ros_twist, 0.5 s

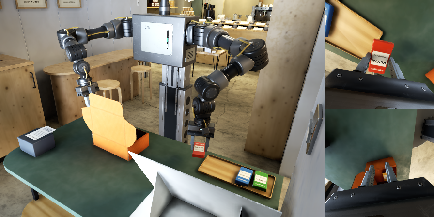R 516 -141 160, -1 24 -97, -100 1 1, 30. L 439 447 85, 0 0 -100, 36 -93 0, 51. Base. Camera 1262 775 672, -77 -49 -42, -55 84 2

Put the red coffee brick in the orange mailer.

right_twist: {linear: {x: 0.000, y: 0.000, z: 0.000}, angular: {x: 0.00, y: 0.00, z: 0.00}}
right_gripper: {position: 0.030}
left_twist: {linear: {x: 0.044, y: -0.219, z: 0.055}, angular: {x: -0.01, y: 0.00, z: 1.09}}
left_gripper: {position: 0.040}
cmd_vel: {linear: {x: 0.000, y: 0.000}, angular: {z: 0.000}}
